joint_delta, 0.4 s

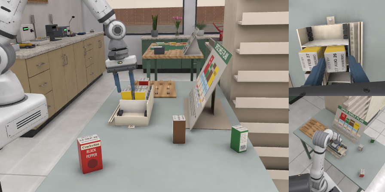R joints 62 21 125 -5 27 114, 259 -398 131, 2 -13 -99, -15 98 -13, 44. Torso joints 551. Base. Camera -710 -741 418, 92 26 -30, 26 -97 -2

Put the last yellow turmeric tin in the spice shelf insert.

R503503489502508495500 B500500500
